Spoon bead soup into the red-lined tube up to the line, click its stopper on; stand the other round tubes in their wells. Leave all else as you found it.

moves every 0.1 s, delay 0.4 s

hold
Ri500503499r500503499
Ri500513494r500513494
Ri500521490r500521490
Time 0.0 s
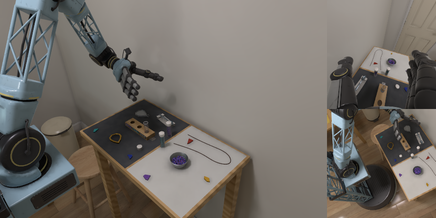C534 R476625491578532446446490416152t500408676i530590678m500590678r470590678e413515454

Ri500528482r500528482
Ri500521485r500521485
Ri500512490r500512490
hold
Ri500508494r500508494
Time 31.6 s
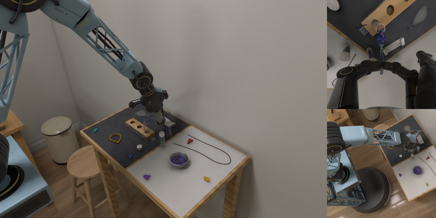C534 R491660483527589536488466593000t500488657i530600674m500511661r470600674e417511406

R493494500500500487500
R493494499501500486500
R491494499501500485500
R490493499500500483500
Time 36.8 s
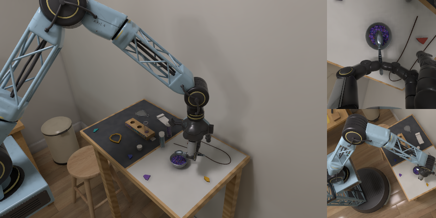C534 R523672431500600500537500593000t500486659i530600674m500508660r470600674e433531431

Ri500501499m500497498r500501499
Ri500503498m500498499r500503498
Ri500505497r500505497
Ri500507496r500507496
Ri500507496r500507496
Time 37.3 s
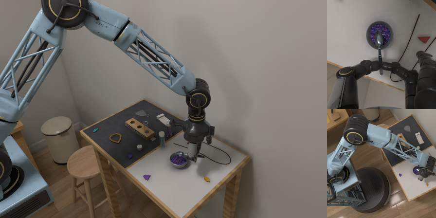C534 R523673431500600500537500593000t500486659i530600674m500508660r470600674e433531431

Rt500502498i500506496m500499499r500506496
Ri500505497r500505497
Ri500504497r500504497
Rt500502499i500504498r500504498
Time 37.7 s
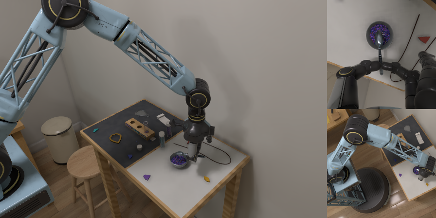C534 R523673431500600500537500593000t500487659i530606670m500509660r470606670e433531431

Rm500499500
Ri500502499r500502499
Rt500502498m500498499
R500499500499500499500t500503498i500497502m500496499r500497502
R500498499498500497500i500494504r500494504
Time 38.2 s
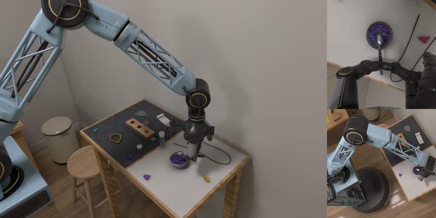C534 R523673431500600500537500593000t500487658i530613666m500509659r470613666e433531431

R500495500497500493500i500493505r500493505
R501493499496500489500i500493504m500496498r500493504
R500491499494500485500i500494503r500494503
R499492500493500483500e468491523
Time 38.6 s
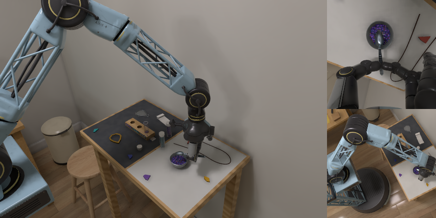C534 R523673431501600499537500593000t500487658i530613666m500509660r470613666e433531431

R498491501492501481500t500504497i500495502r500495502e464493528
R498491501492501481500
R497491500491501481500
R497492500491500481500e465505535
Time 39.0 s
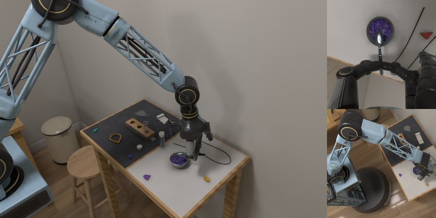C534 R524670430517598494538499593000t500487658i530604671m500509660r470604671e426528434

R495493502491500481500e465511539
R495494502492500482500
R495495502493500482500
R495495503492500482500
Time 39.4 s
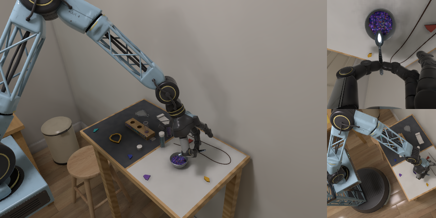C534 R523666430540590484539499592000t500487658i530600673m500509660r470600673e412526444

R495500502493501485500
R495507502495501489500
R498514500497500494500
R499518498
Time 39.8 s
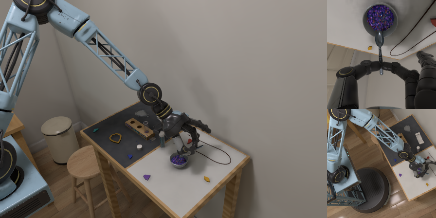C534 R522664430561576477538497592000t500487658i530600673m500509660r470600673e399531459

R501515500500500502500
R501511500502500507500
R502508499504500512500
R502509497505500516500
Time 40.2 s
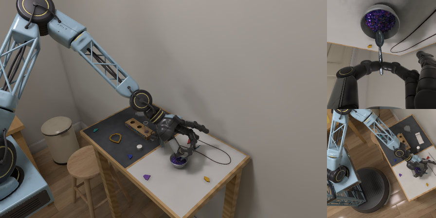C534 R521667431570567473538497592000t500487658i530600673m500509660r470600673e389544475

R503509499505500518500
R501509500506501519500e539473449
R499509500507500519500e537479452
R497509501507500519500e535484455
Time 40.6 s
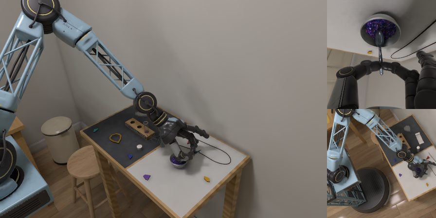C534 R521672430562574475539499592000t500487658i530600673m500509660r470600673e396542471

R497508501507500518500e534489458
R498507501507500518500e533494462
R500505500507500519500
R502503500507500520500
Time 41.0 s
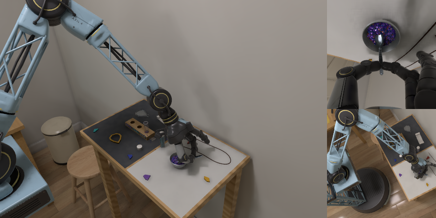C534 R521676431542589480539503592000t500487658i530600673m500509660r470600673e411532454

R504501499507501520500
R505500498507501520500
R505498498507500520500
R504498499507500520500
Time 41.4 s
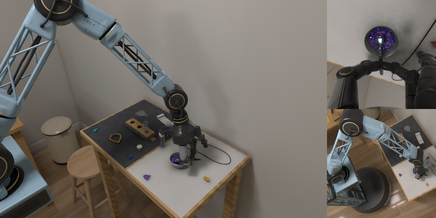C534 R519679431519597486538506593000t500487658i530600673m500509660r470600673e423530441

R504496499507501520500
R503496499507501520500
R503495499507501518500
R501495499506500515500
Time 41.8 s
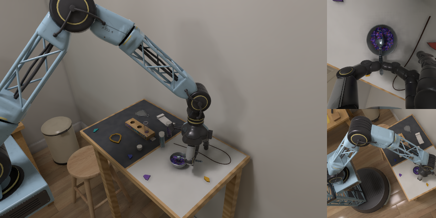C534 R521679431492600494536509593000t500488658i530600673m500509660r470600673e437534432

R500496499504500511500
R500498500502500507500
R500499501501501504500
hold
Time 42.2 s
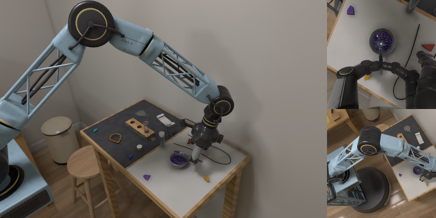C534 R521677430468595501534510593000t500488658i530600673m500509660r470600673e449542425

R500500500501500501500
hold
hold
hold
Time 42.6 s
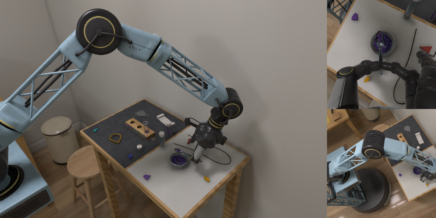C534 R521675431460591504533511594000t500488658i530600673m500509660r470600673e454547423

hold
hold
R498496503500500499500
R496492507500499498500
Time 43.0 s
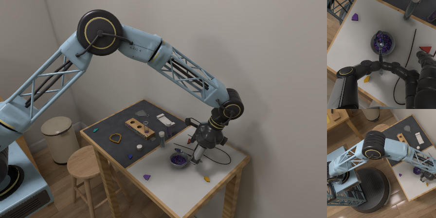C534 R521676431459591504533510594000t500488658i530600673m500509660r470600673e455547422

R493485514500497496500
R489480520499495493500
R484474530499493490500e463470515
R480471537499492488500e456466517
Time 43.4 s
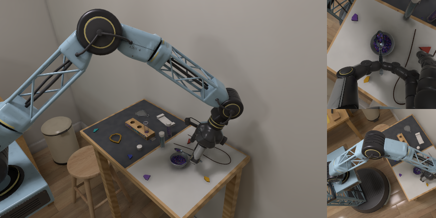C534 R521675431460591504533510594000t500488658i530600673m500509660r470600673e454547422

R477474543499491487500i500500501m500497499r500500501e452466516
R475479546499490486500e452468514
R472485548499490485500e452472514
R471489549500490484500e452475514
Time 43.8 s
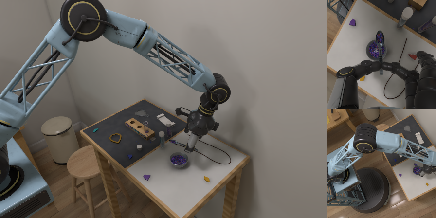C534 R516667440469595501527507596000t500488658i530600673m500509660r470600673e445538425

R471496548500490484500
R471502547499490485500
R474505543499491485500
R478505538499493484500
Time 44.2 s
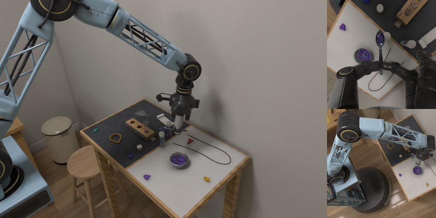C534 R506659458489599498515504599000t500488658i530601674m500509660r470601674e426525431

R485502528500496485500
R490499520501499487500
R495498512501500490500
R497498507500500494500
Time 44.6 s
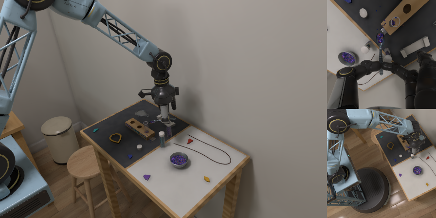C534 R495660476510599498503502600000t500488658i530600674m500509660r470600674e409519436

R499500503500500497500
hold
hold
hold
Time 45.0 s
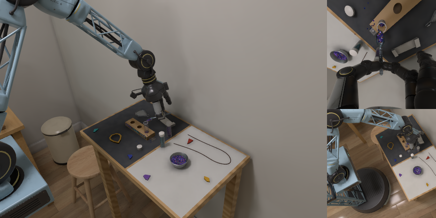C534 R491660483526596499501500600000t500488658i530600674m500509660r470600674e398517441

hold
hold
hold
R499499500500500498500
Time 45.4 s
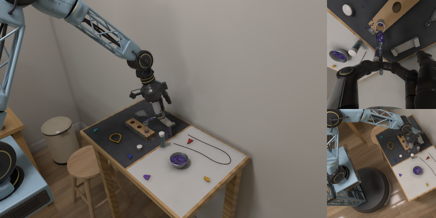C534 R491660484528596500501500600000t500488658i530600674m500509660r470600674e396517442

R498498500500500496500
R495497500500499493500
R493497500499499490500
R492497500500500488500
R492496500500500488500
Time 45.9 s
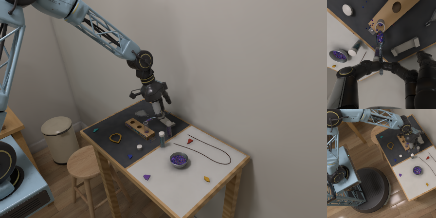C534 R491660484529596499501500600000t500488658i530600674m500509660r470600674e396517442

R493495499500500488500
R494494500500500488500
R494495501500500488500
R494495500500500488500
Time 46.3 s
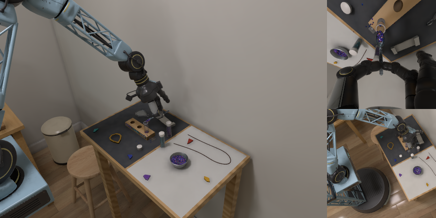C534 R489659484540592500501500600000t500488658i530600674m500509660r470600674e387516445

R494496499500500487500
R493495500500500487500
R492494500500500486500
R492494500500500486500
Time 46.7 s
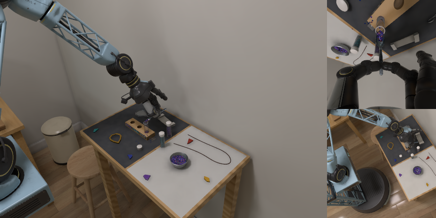C534 R487657484553584501501498600000t500488658i530600674m500509660r470600674e373518451

R491494500500500485500
R491495500500500485500
R491496499500500485500
R492496500500500487500
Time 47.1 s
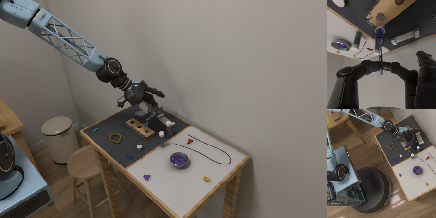C534 R484654484567574502500497600000t500488658i530600674m500509660r470600674e355526461

R495498500499500490500
R498499499
R500500499500500497500
hold
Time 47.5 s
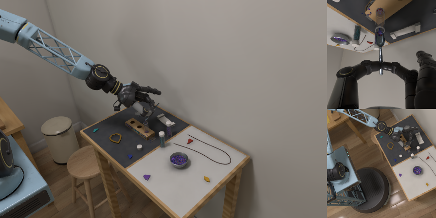C534 R481652483580560503499495600000t500488658i530600674m500509660r470600674e333543473

hold
hold
hold
hold
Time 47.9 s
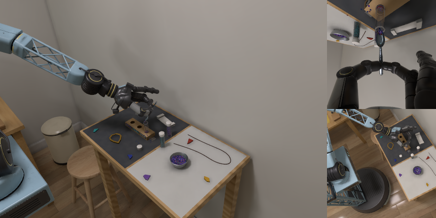C534 R480651483585553504499495600000t500488658i530600674m500509660r470600674e323553478

hold
hold
hold
R502499500500500503500
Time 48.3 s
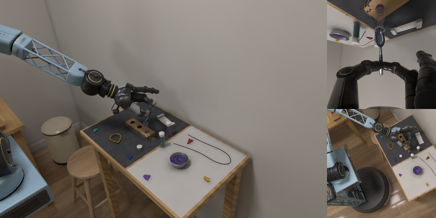C534 R480651483585552504499495600000t500488658i530600674m500509660r470600674e322554478

R504497499499500505500
R508493497499501508500
R511491495499501510500
R518486486500503509500
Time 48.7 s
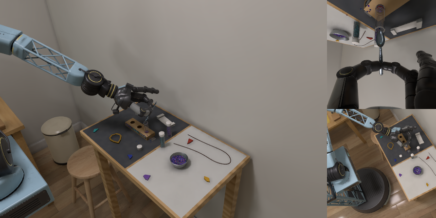C534 R480651483585552504499495600000t500488658i530600674m500509660r470600674e322554478

R525483472501505506500
R529484460501508503500
R532487454501509502500
R535493452500509501500
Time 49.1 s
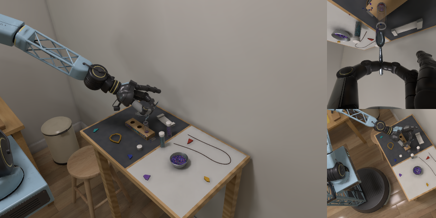C534 R482649483580560502500497600000t500488658i530600674m500509660r470600674e333542472

R535497452500509501500
R534504452500509501500
R533509452500509501500
R532519454500509501500
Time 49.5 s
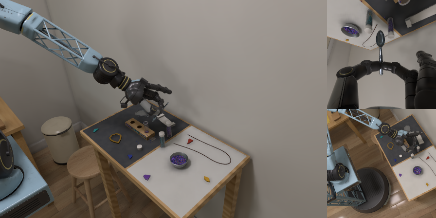C534 R494643469576565495509496600000t500488658i530600674m500509660r470600674e348531465

R529527458500508501500
R525534463500507500500
R521537469500506500500
R515531478500504500500
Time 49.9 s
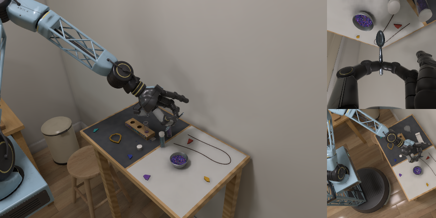C534 R508644450574566486521497598000t500488658i530600674m500509660r470600674e365529465

R510522486500503500500
R504510493
R501504497
hold
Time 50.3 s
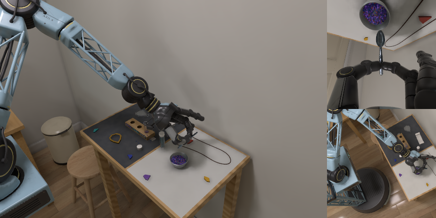C534 R519657435572566478531497595000t500488658i530600674m500509660r470600674e383538471

hold
hold
R501503502
R501507504
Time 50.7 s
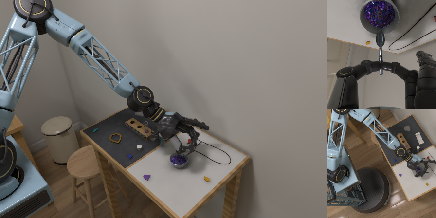C534 R522663431571566476534497594000t500488658i530600674m500509660r470600674e388542474

R501514504
R500518502
R500517500501500503500
R500512499502500506500
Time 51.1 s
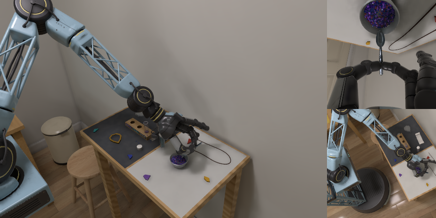C534 R522663432571566477534497594000t500488658i530600674m500509660r470600674e389542474

R501508498504500510500
R501508499504500513500
R501506500505500514500
R500506500505500514500
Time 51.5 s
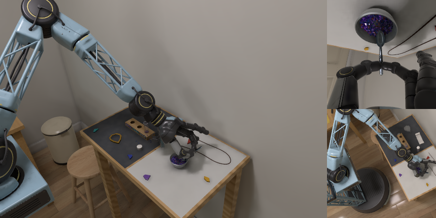C534 R522670433570568477534497594000t500488658i530600674m500509660r470600674e391547477

R500506500505499513500e534474446
R499507500505500514500e532480450
R498507501505500514500e530485453
R497507500505500515500e529489456
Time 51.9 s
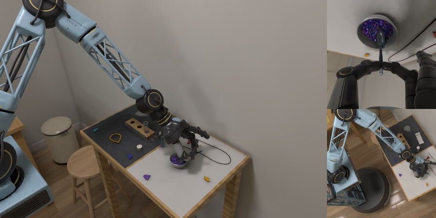C534 R522673432557579480535499594000t500488658i530600674m500509660r470600674e404535461

R497507500506500516500e529493458
R497507501506500517500e529498463
R499505500507500519500e530502466
R501504500507500520500
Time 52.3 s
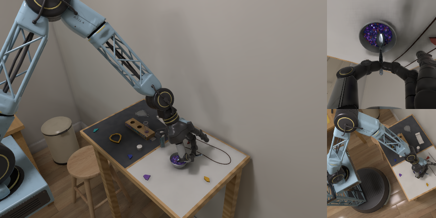C534 R521676433542589484534500594000t500488658i530600674m500509660r470600674e416527444

R504502499508500520500
R505501498508500521500
R505498498507501521500
R505497498507501521500
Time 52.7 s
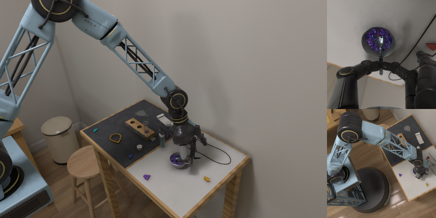C534 R520679433520597490534502594000t500488658i530600674m500509660r470600674e427526431

R504496499507500520500e534522476
R503496498507500520500
R502496499506501518500
R501497500505501515500
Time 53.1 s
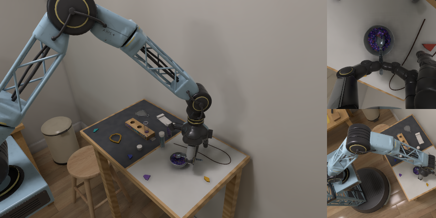C534 R521678433493600498534504594000t500488658i530600674m500509660r470600674e440531420

R501497500504500511500
R500498499503500507500
R500499499501501504500
hold
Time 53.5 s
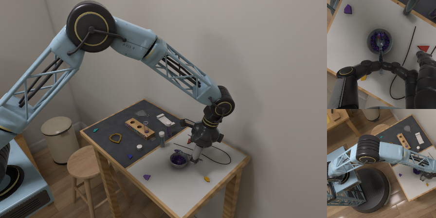C534 R522677433469595505532505594000t500488658i530600674m500509660r470600674e452540413

R500500501500500501500
hold
hold
hold
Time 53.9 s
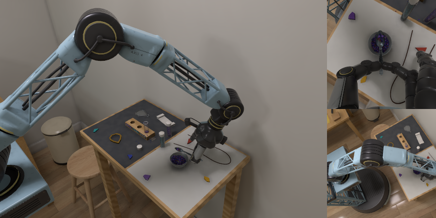C534 R522675432461592508532506594000t500488658i530600674m500509660r470600674e457544410

hold
hold
hold
R498497502500499499500
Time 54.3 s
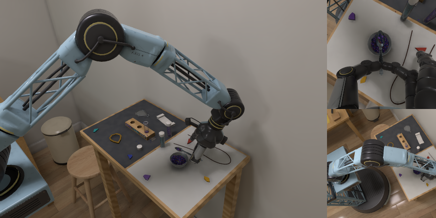C534 R522676433460591508532506595000t500488658i530600674m500509660r470600674e458545411

R496493506500499498500
R493486513499497495500
R489480520499496493500
R484474529499494490500
R480472536499493488500
